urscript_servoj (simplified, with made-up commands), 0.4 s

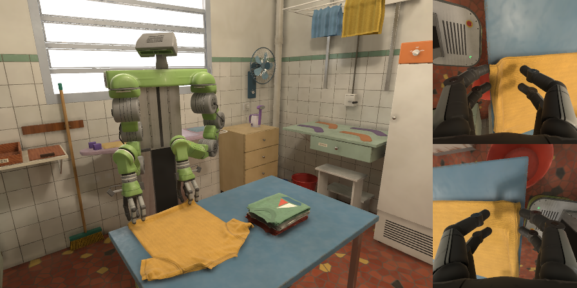R joints 18 -40 43 121 60 -142 -146, 339 -258 40, 23 1 -97, -97 -11 -23, 50, tips 18 -33 147, 18 33 147, -18 34 146, -18 -33 146. L joints -53 -48 72 90 39 -136 -73, 301 -8 37, 23 3 -97, 96 13 23, 51, tips 19 33 146, 18 -34 146, -18 -33 146, -18 33 146. Torso joints 658. Base. Camera 1343 -435 599, -84 47 -26, 49 87 -2
right: servoj([0.3057, -0.7062, 0.7447, 2.1067, 1.0547, -2.4819, -2.5506])
right: rq_move(154)
right: set_thumb([0.018, -0.033, 0.147])
right: set_index([0.018, 0.033, 0.147])
right: set_middle([-0.018, 0.034, 0.146])
right: set_ring([-0.018, -0.033, 0.146])
left: servoj([-0.9185, -0.8395, 1.2495, 1.5757, 0.6749, -2.3700, -1.2720])
left: rq_move(153)
left: set_thumb([0.019, 0.033, 0.146])
left: set_index([0.018, -0.034, 0.146])
left: set_middle([-0.018, -0.033, 0.146])
left: set_ring([-0.018, 0.033, 0.146])
set_torso([0.658])
set_base([0.000, 0.000, 0.0000])

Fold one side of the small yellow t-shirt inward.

right: servoj([0.2313, -0.7399, 1.0785, 1.8302, 1.2466, -2.7457, -2.1412])
right: rq_move(155)
left: servoj([-0.7792, -0.8044, 1.3994, 1.4497, 0.9060, -2.5607, -1.1532])
left: set_thumb([0.019, 0.034, 0.147])
left: set_ring([-0.018, 0.034, 0.146])
set_torso([0.661])
